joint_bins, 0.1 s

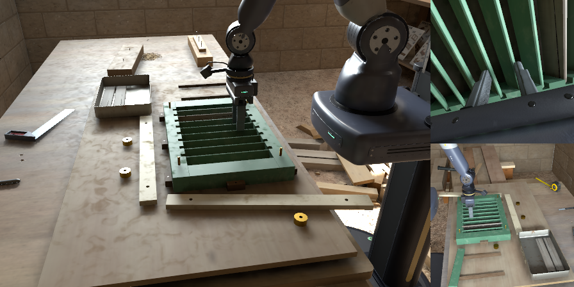R joints 12 38 117 0 26 -13, 370 -63 80, 0 0 -100, 2 -100 0, 40. Torso joints 519. Base. Camera 564 835 520, -13 -87 -48, -99 15 0

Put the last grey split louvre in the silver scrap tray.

140 127 120 146 143 101 46 128 128 128 128
